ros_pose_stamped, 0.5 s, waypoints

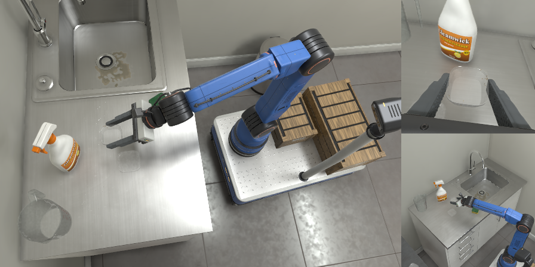R 950 -12 996, 79 -10 -60, -14 -99 -2, 70. Camera 849 400 2037, -18 -31 -93, -96 27 9
pose: {position: {x: 0.9498, y: -0.0120, z: 0.9958}, orientation: {x: 0.892, y: -0.068, z: 0.446, w: 0.024}}
gripper: {position: 0.0704}

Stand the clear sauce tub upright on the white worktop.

pose: {position: {x: 1.0072, y: 0.0811, z: 0.9708}, orientation: {x: 0.893, y: -0.063, z: 0.446, w: 0.025}}
gripper: {position: 0.0678}
